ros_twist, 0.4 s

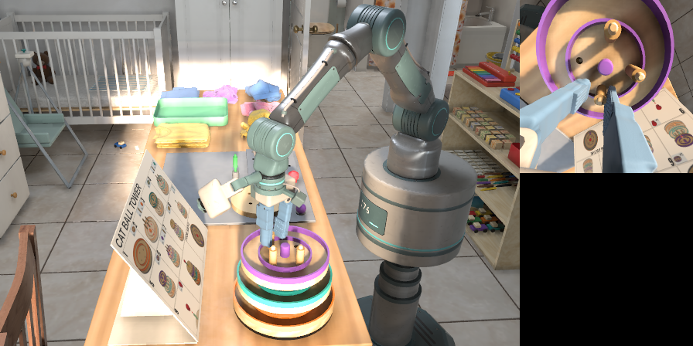R 615 240 166, 1 0 -100, 94 35 1, 27. Base. Camera 977 1077 823, -33 -82 -47, -93 37 1

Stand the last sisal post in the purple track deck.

twist: {linear: {x: 0.003, y: -0.003, z: 0.064}, angular: {x: 0.00, y: 0.01, z: 0.00}}
gripper: {position: 0.030}
cmd_vel: {linear: {x: 0.000, y: 0.000}, angular: {z: 0.000}}
